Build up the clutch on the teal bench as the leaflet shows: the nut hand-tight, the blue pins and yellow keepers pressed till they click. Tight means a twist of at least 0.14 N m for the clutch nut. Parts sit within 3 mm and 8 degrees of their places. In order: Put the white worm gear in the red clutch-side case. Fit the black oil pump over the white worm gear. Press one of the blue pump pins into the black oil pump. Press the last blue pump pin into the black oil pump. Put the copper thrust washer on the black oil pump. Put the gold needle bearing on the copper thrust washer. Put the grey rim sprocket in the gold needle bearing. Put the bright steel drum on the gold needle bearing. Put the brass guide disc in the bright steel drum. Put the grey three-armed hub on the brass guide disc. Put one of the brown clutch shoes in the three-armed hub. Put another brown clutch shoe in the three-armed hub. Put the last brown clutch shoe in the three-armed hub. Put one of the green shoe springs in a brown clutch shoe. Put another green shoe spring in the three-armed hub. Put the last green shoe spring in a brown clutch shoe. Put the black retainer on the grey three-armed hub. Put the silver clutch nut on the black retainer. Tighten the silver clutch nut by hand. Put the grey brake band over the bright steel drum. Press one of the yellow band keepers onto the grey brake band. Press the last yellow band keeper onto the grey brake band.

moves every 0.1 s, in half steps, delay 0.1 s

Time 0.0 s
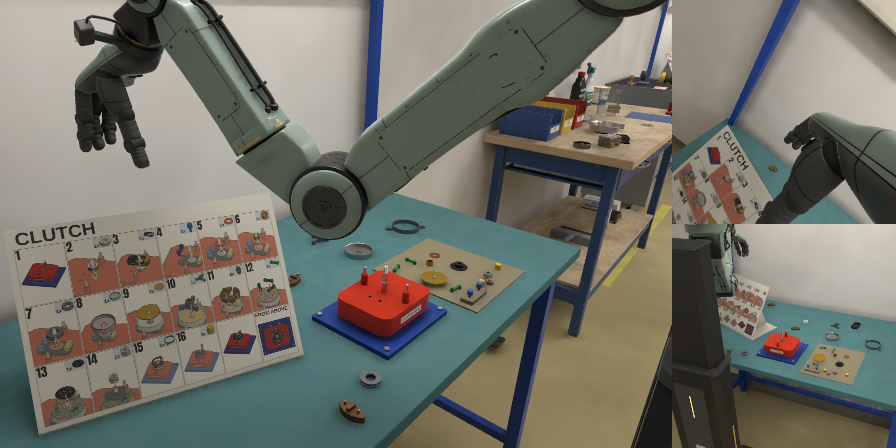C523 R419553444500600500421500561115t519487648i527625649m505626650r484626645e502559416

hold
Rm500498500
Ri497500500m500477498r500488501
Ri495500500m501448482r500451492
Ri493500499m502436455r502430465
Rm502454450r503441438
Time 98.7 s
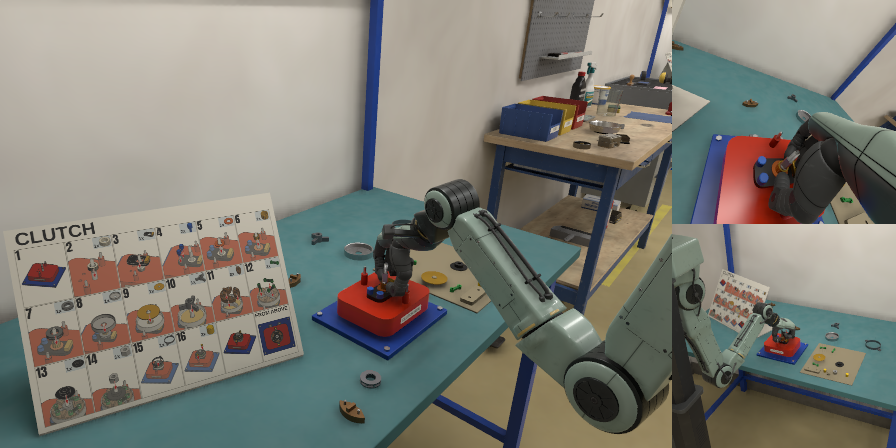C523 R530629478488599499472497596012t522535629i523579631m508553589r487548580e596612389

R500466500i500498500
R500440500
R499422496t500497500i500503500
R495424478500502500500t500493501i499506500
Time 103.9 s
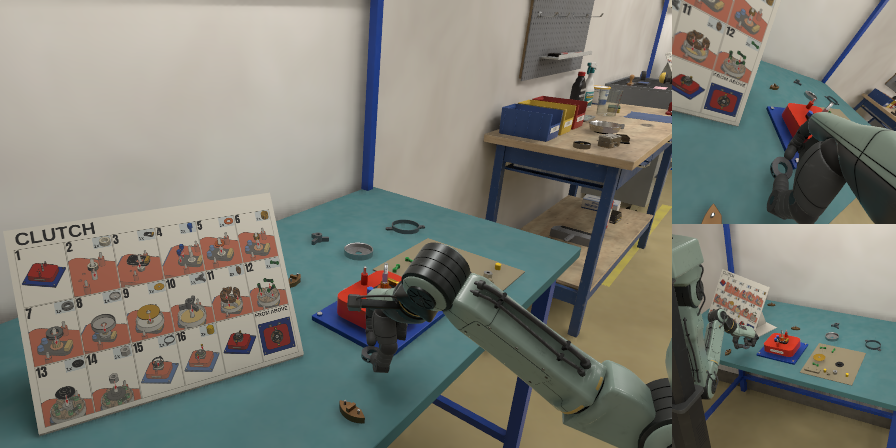C523 R522632435488599502490497599015t523532629i523580631m508553579r487551570e605615373

R516438584500490500500
R518440585501490502500
R516440586502490499500
R515440585502490499500
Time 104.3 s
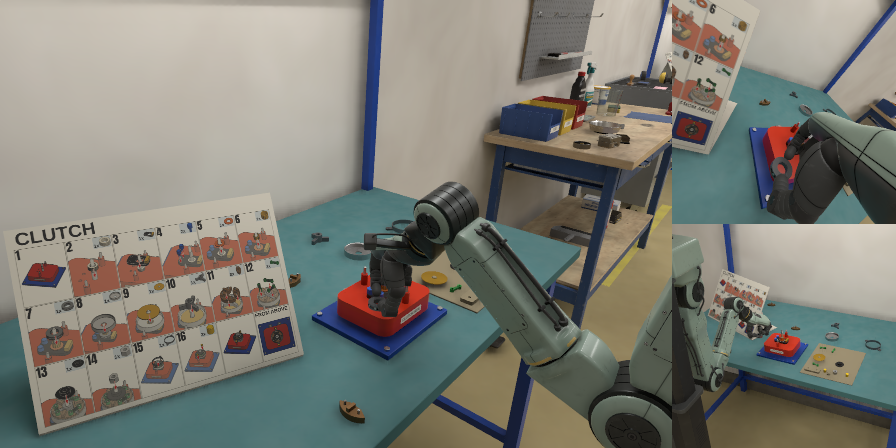C523 R525620451487599500482498598016t523532629i523580631m508554576r487552567e598614380

R515446582502490499500
R514458575502492499500
R514486565501494502500
R512514553501494502500
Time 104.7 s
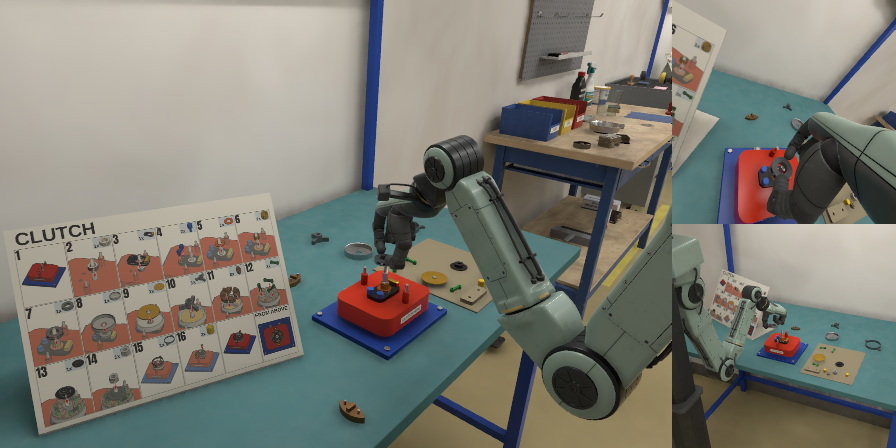C523 R528608472488599499474498597016t523532629i523580631m508554576r487552567e589610396

R508524530
R502522511
R498514501
R499506498
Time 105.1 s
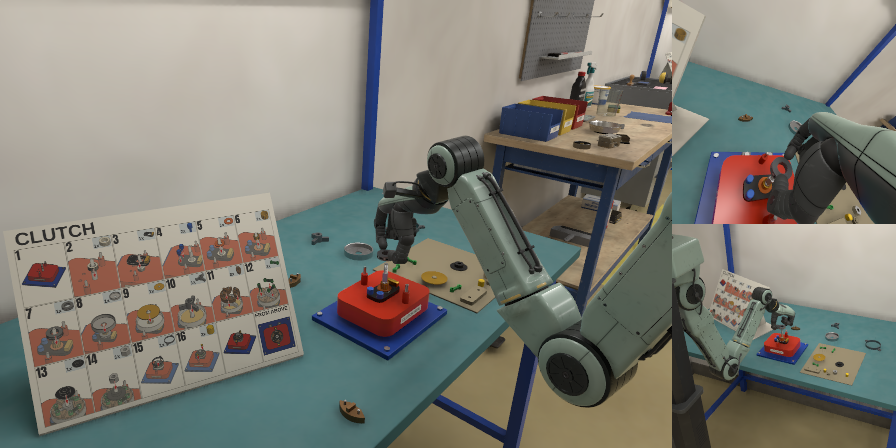C523 R529612478488599499472498596016t523532629i523580631m508554576r487552567e590610397

hold
hold
hold
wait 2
R503502497
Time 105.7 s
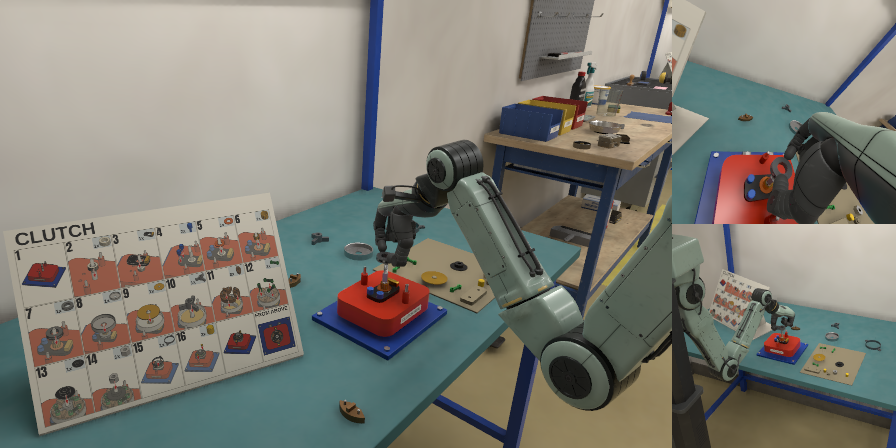C523 R529613477488599499472497596016t523532629i523580631m508554576r487552567e590610396

R503506497503500500500
R503516497
R502524499
R500530500
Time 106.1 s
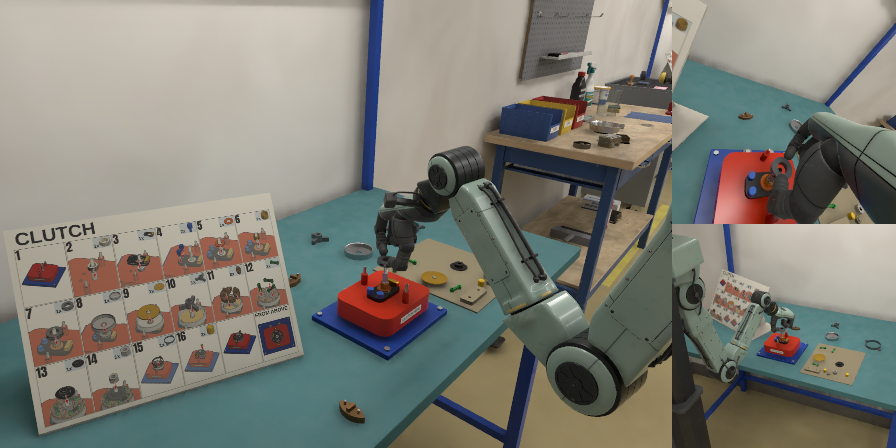C523 R530616477488599501472496596016t523532629i523580631m508554576r487552567e592611394

R500534500
R500536500
R500538500
R502536499
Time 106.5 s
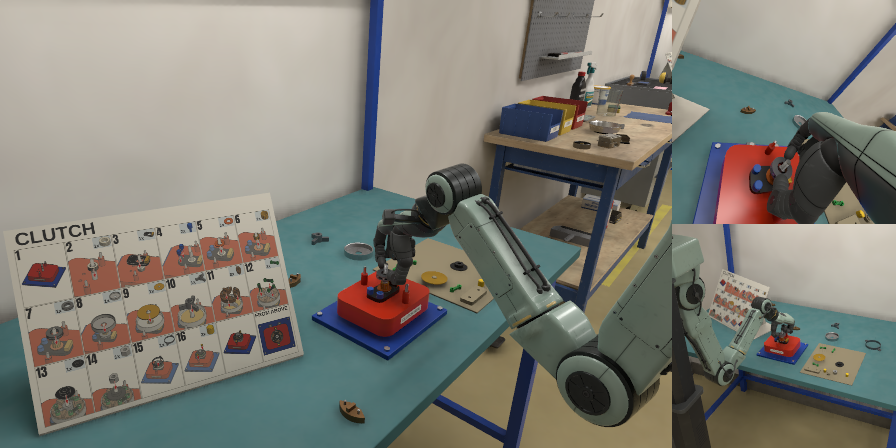C523 R530623477488599500472496596016t523532629i523580631m508554576r487552567e594612391

R500528500
R500514500
hold
hold
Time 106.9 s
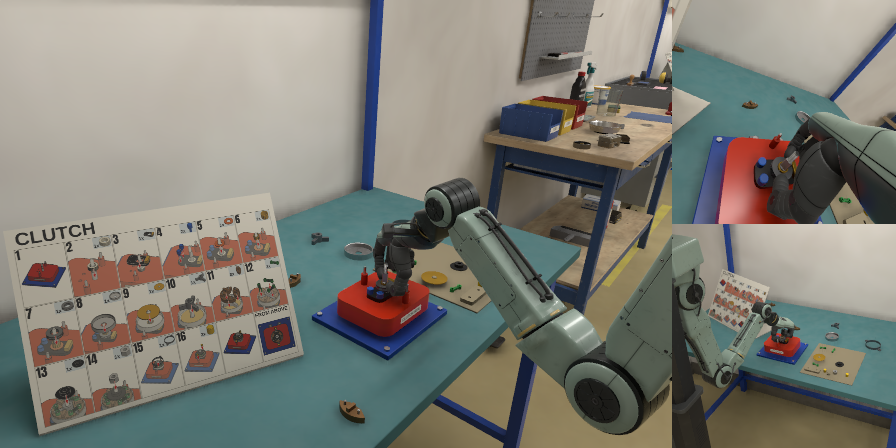C523 R530628477488599501472496596016t523532629i523580631m508554576r487552567e596613388

hold
R500502500t499504499i501494498
Rt500501499i501498499
Rt500499500i500501500
hold
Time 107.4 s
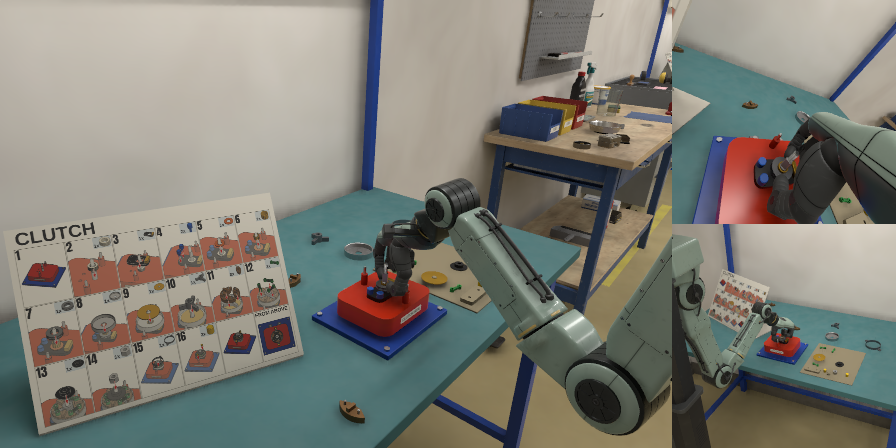C523 R530628477487599501472496596016t523532629i523580631m508554576r487552567e596613388

Rt500498500i499501500
R500500500i499502500
Rt500497500i499504500
Rt500497500i499505500m500500501r500500501
Rm500499506r500498505
